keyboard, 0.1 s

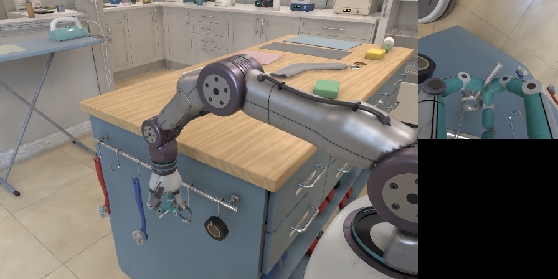R -106 534 625, 0 100 0, -79 0 61, 3, tips 0 -13 110, 5 3 110, -5 3 110. Camera 1303, 0 47 88, 100 1 0

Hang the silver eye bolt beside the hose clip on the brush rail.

> f2 w1 x3
